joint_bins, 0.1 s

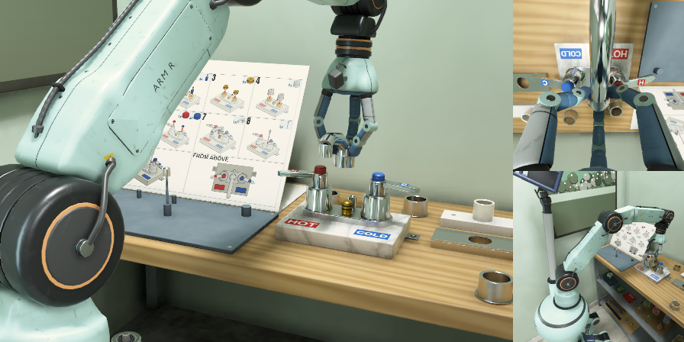R joints 5 30 61 0 84 -73, 556 -49 146, -9 -1 -100, 36 93 -4, 27, tips 0 -21 146, 19 11 146, -19 11 146. Torso joints 190. Base. Camera -411 -476 387, 82 51 -26, 53 -85 1

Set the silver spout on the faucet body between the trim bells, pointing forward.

128 129 132 128 122 128 22 128 128 128 128 128 128 128 128 128 128 128 128 128
